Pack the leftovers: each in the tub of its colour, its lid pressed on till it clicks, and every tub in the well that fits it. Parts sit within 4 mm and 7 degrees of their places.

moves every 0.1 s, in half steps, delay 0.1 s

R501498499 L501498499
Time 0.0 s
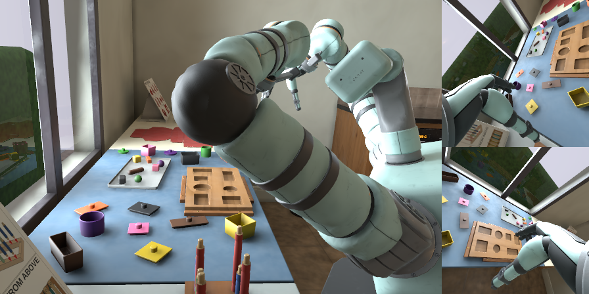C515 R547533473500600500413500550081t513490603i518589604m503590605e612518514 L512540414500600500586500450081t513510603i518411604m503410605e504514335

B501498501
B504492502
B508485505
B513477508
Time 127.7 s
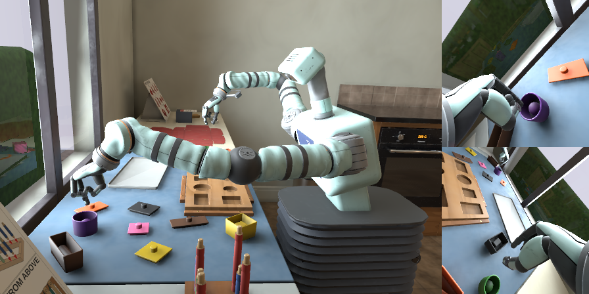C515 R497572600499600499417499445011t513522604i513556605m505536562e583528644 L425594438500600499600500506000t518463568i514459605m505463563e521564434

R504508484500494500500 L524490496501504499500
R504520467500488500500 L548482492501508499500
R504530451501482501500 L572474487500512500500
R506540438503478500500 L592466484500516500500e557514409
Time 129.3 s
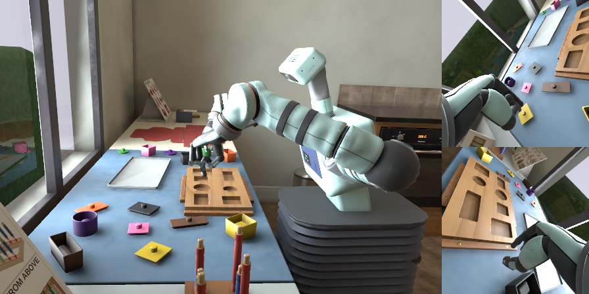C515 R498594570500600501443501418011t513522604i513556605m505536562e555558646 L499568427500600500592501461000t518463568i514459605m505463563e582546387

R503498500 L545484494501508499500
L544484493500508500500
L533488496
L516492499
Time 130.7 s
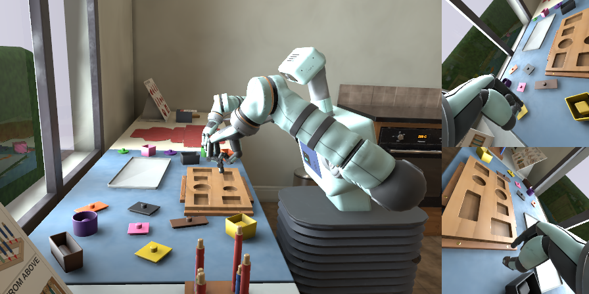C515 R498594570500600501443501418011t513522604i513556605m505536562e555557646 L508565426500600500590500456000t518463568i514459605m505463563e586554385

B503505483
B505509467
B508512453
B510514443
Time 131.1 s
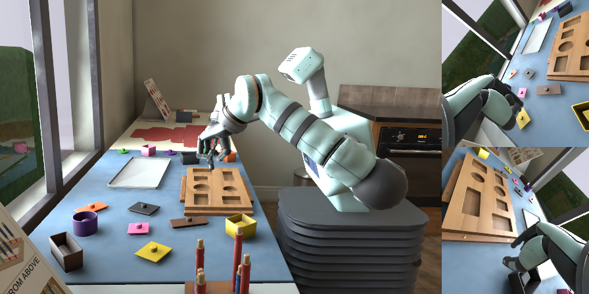C515 R501594578500600501436501423011t513522604i513556605m505536562e565558648 L498564433500600500585500447000t518463568i514459605m505463563e571554385

B511516436
B511517432
B511518432
B511517436
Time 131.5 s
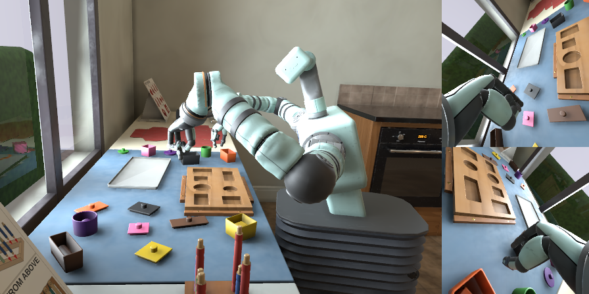C515 R509594592500600501423501436011t513522604i513556605m505536562e582557650 L479565450500600500574500433000t518463568i514459605m505463563e548554389

B510514445
B507511457
B505507470
B503503485
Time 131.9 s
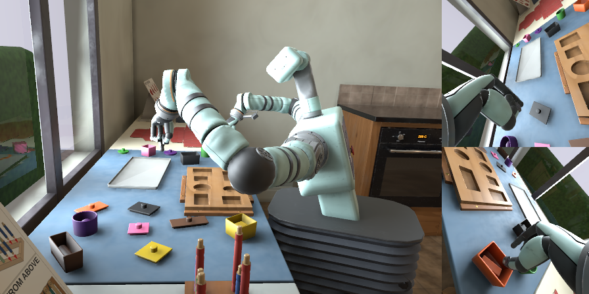C515 R517594602500600501414501449011t513522604i513556605m505536562e601557648 L466565467500600500563500422000t518463568i514459605m505463563e523554397

hold
hold
hold
hold
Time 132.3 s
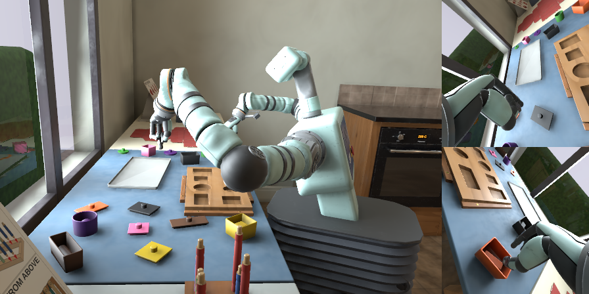C515 R518594604500600501413501450011t513522604i513556605m505536562e603557648 L466564469500600500562500421000t518463568i514459605m505463563e519554399

hold
Rt501500501i499502500m500500501
Rt516505500i500511501m500500507
Rt535523492i500534496m499514532
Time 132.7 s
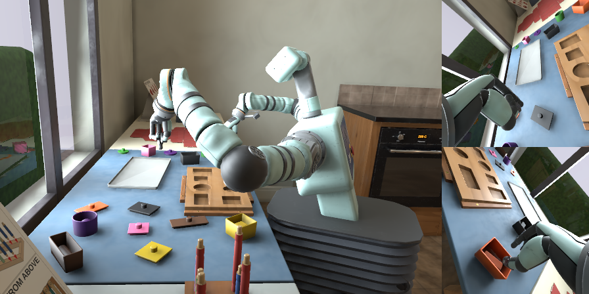C515 R518594604500600501413501450012t513522604i513557605m505536562e603557648 L465565469500600500562500421000t518463568i514459605m505463563e519554399

Rt541539478i503552485m498554542
Rt527550466i508547480m498583522
Rt503546464i507527484m500579492
Rt490531476i507512490
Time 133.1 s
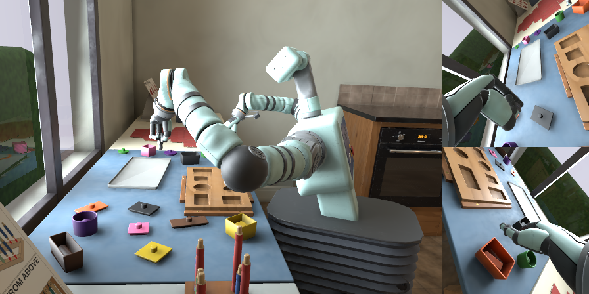C515 R518594604500600501413501450028t560564580i517610591m503599605e603557648 L466565469500600500562500421000t518463568i514459605m505463563e519554399

Rt493514488i503506495m501510493
Rt497501500i498491508m500489507
Rt496486509i492464521m499452517
Rt487473511i493437521m500422494
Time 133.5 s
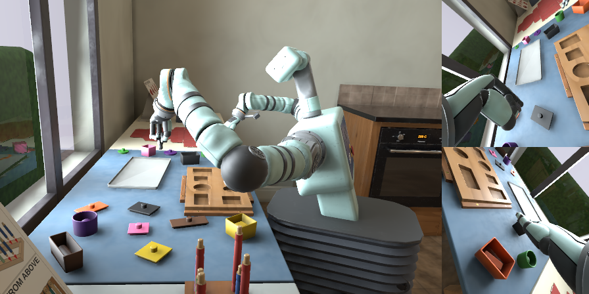C515 R518594604500600501413501450018t550584565i520612590m503617596e603557648 L466565469500600500562500421000t518463568i514459605m505463563e519554399

Rt477464505i497437510m502428467
Rt474465495i500459501m503459461
Rt482476495i500482497
Rt491488496m500498492
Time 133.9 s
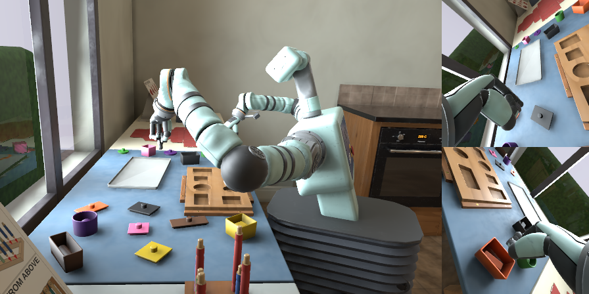C515 R518594604500600501413501450000t526547571i514547607m505538570e603557648 L466565469500600500562500421000t518463568i514459605m505463563e519554399

Rt496496498i500496499m500499495
R507502499497500503500t497498498i500497499
R518514493490500516500m500500497
R528522489486500525500t498499499i500498499
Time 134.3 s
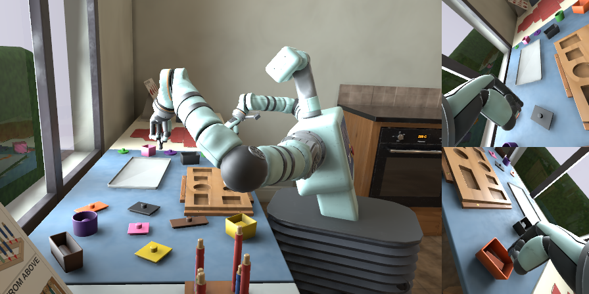C515 R519595603498600499413497450000t519538568i514541605m505536563e604557648 L465565469500600500562500421000t518463568i514459605m505463563e519554399

R531522489483500528500i500499500
R525520489486500525500
R513510493492500514500
R504500499
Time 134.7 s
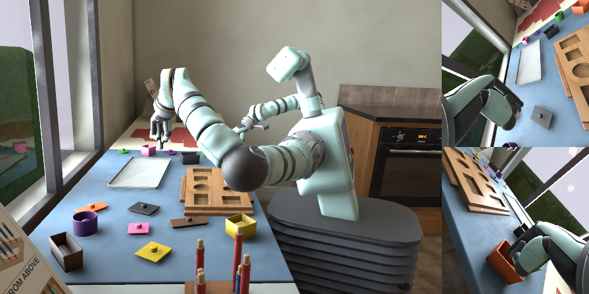C515 R524600600479597489416476451000t518538567i514541605m505537562e617546644 L466564469500600500562500421000t518463568i514459605m505463563e519554399

R501498501499500501500
hold
hold
hold
